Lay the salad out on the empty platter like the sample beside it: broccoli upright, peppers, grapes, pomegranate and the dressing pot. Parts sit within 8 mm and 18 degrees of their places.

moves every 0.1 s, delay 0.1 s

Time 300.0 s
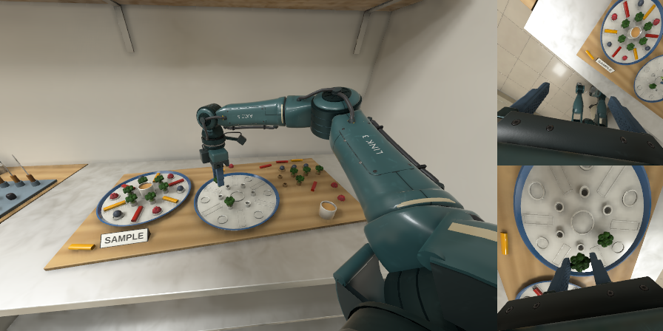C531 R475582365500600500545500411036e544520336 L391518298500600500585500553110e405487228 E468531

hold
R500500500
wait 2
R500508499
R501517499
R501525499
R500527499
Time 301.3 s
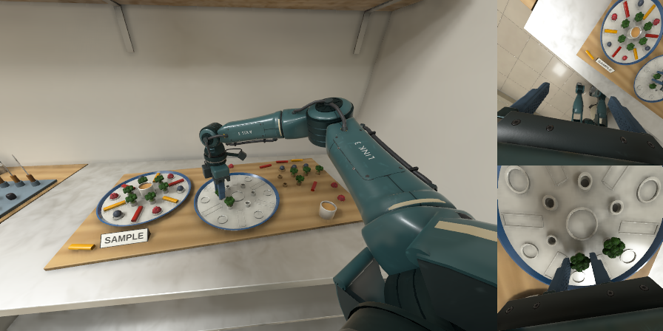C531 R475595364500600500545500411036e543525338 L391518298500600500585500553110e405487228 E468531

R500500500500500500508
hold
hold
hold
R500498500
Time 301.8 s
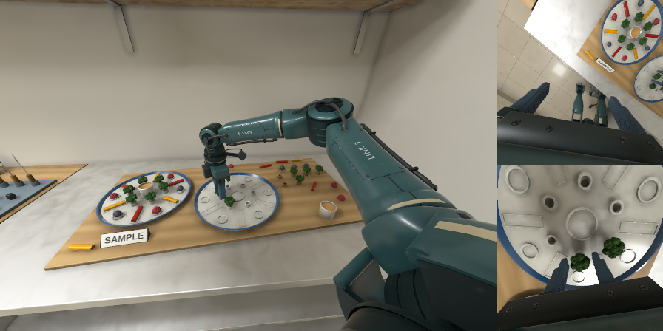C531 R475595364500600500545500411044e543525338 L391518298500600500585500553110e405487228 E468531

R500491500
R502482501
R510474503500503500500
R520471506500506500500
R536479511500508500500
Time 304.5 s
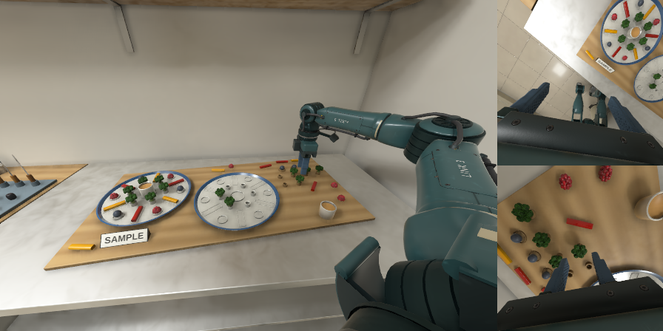C531 R552586388500600500494500400044e592531325 L391518298500600500585500553110e405487228 E468531

R500526501
R500521500
R500513499
R500506500
hold
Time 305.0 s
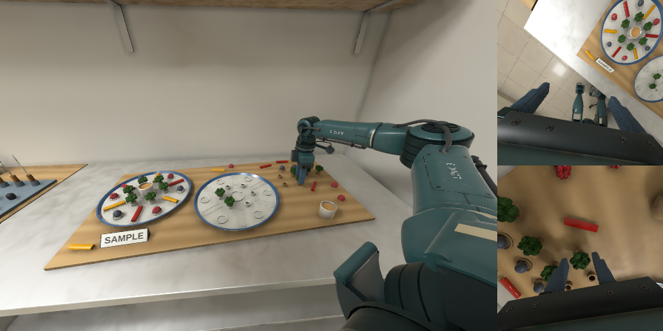C531 R552597388500600500495500400044e591534325 L391518298500600500585500553110e405487228 E468531

R500500500
hold
R500500500500500499497
R500500500500500499496
R500500500500500500497
hold
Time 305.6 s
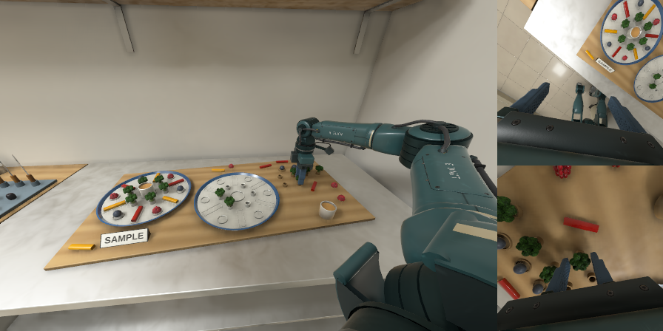C531 R552597388501600500495500400040e591534326 L391518298500600500585500553110e405487228 E468531

R500500500500500500497
hold
R500500500500500500497
hold
R500498500
R500491500
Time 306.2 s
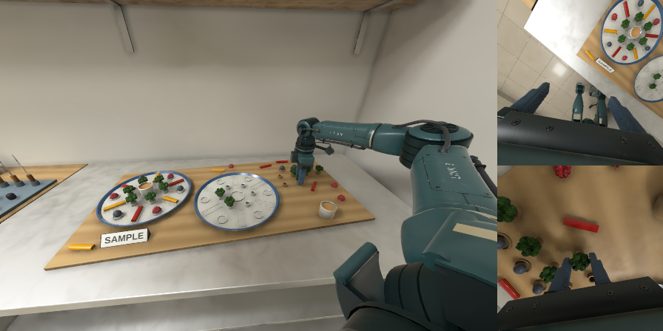C531 R552597388500600500495500400035e591534326 L391518298500600500585500553110e405487228 E468531

R500482500
R497470499
R491463495
R479469487e498489499
R467480480e495488501
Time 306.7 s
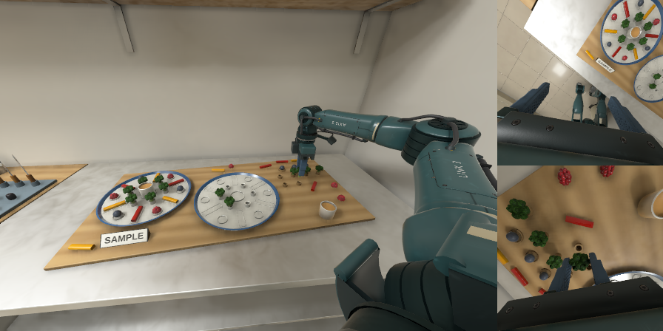C531 R550585387500600500494500400034e591531325 L391518298500600500585500553110e405487228 E468531

R458491475
R454498472
R453501471
R453500471
R453501470e480489508
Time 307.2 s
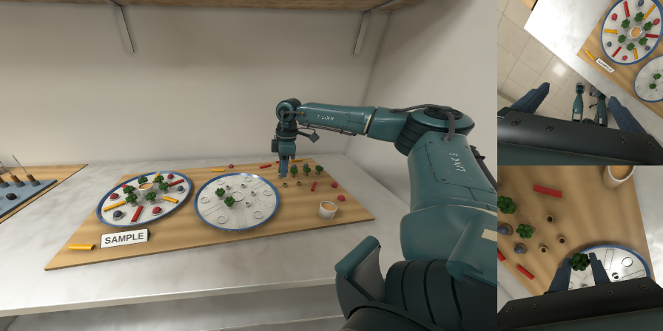C531 R528580374501600500495500400034e586527327 L391518298500600500585500553110e405487228 E468531

R453502471e475487509
R456503473
R462505476
R473505483
R483504490
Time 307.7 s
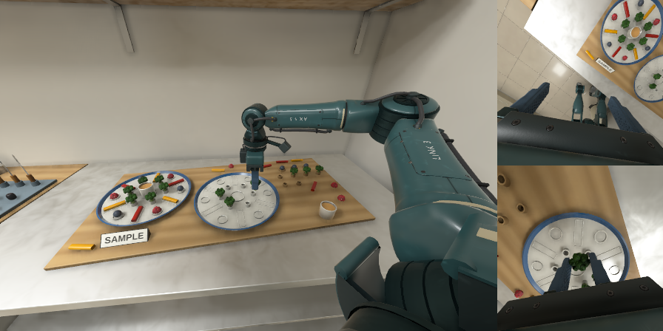C531 R504582358501600500495500400034e573521332 L391518298500600500585500553110e405487228 E468531

R492503495
hold
hold
hold
hold
R500507500
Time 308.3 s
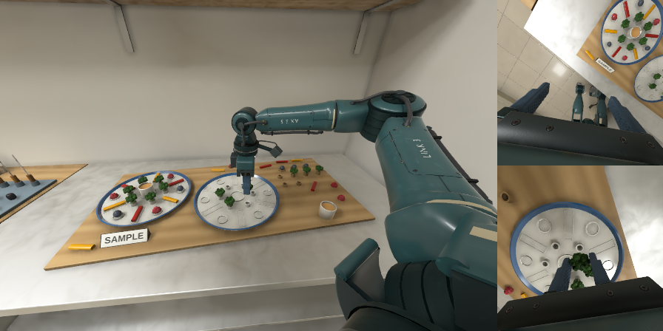C531 R499583355500600500495500400034e570521333 L391518298500600500585500553110e405487228 E468531

R500516500
R500523500
R501526500
R500520500e498505502
R500512500e498501501
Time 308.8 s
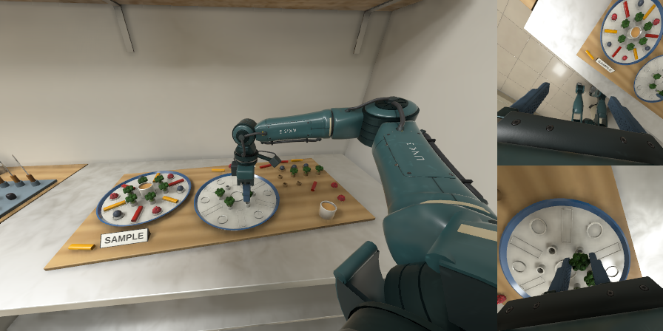C531 R499592355501600500495500400034e570525334 L391518298500600500585500553110e405487228 E468531

R500506500
hold
hold
hold
R500499500500500500509
hold
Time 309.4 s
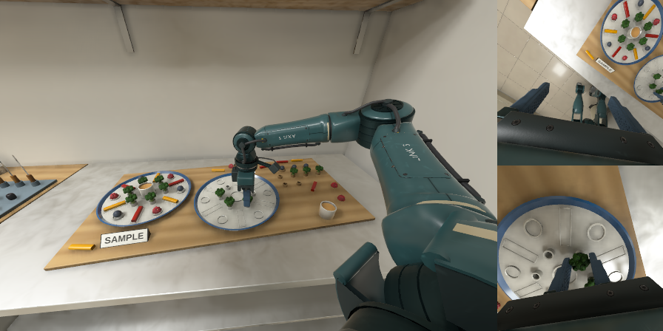C531 R499595356500600500495500400034e569525335 L391518298500600500585500553110e405487228 E468531

hold
hold
R500496500
R500488500
R505480506500501500500
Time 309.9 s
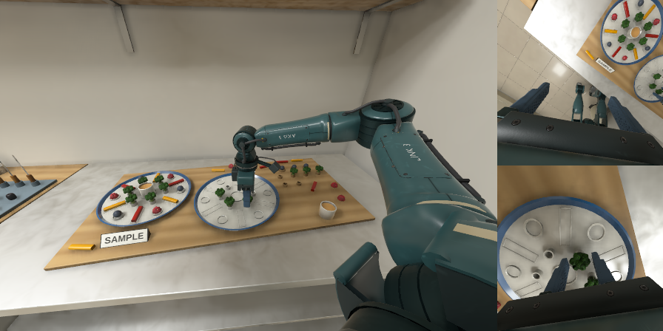C531 R499595356500600500495500400043e569525334 L391518298500600500585500553110e405487228 E468531

R515476514500503500500
R525481523500504500500
R534491532500505500500
R539498537500506500500e517505494
R541500538500507500500e514505495
